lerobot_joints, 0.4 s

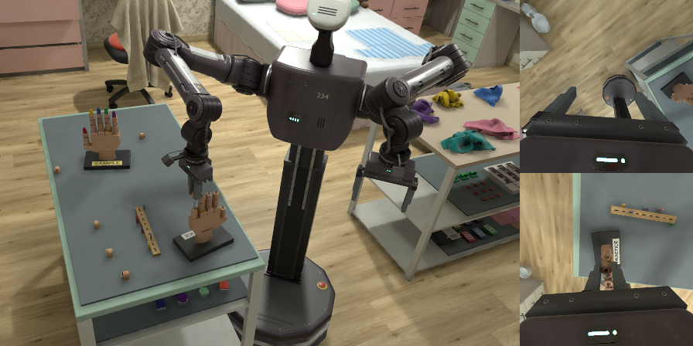R joints 128 53 -126 113 -77 18 2, 445 -262 1074, 0 0 -100, -60 -80 0, 19. L joints 147 24 -140 81 -83 52 126, 527 244 1266, 0 0 -100, 0 -100 0, 110. Torso joints 801. Base. Camera 1496 127 1978, -79 -15 -59, -26 96 10
{"right_j1.pos": 127.9, "right_j2.pos": 52.9, "right_j3.pos": -126.5, "right_j4.pos": 113.3, "right_j5.pos": -76.8, "right_j6.pos": 17.7, "right_j7.pos": 2.0, "right_grip.pos": 17, "left_j1.pos": 146.8, "left_j2.pos": 24.0, "left_j3.pos": -139.6, "left_j4.pos": 80.7, "left_j5.pos": -83.4, "left_j6.pos": 51.7, "left_j7.pos": 126.5, "left_grip.pos": 100, "t1.pos": 801.1, "forward.pos": 0.0, "left.pos": 0.0, "turn_left.pos": 0.0}

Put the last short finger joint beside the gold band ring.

{"right_j1.pos": 127.2, "right_j2.pos": 53.1, "right_j3.pos": -126.6, "right_j4.pos": 113.4, "right_j5.pos": -76.3, "right_j6.pos": 17.0, "right_j7.pos": 2.0, "right_grip.pos": 0, "left_j1.pos": 146.8, "left_j2.pos": 24.0, "left_j3.pos": -139.6, "left_j4.pos": 80.6, "left_j5.pos": -83.4, "left_j6.pos": 51.7, "left_j7.pos": 126.4, "left_grip.pos": 100, "t1.pos": 801.1, "forward.pos": -0.1, "left.pos": -0.1, "turn_left.pos": 0.0}
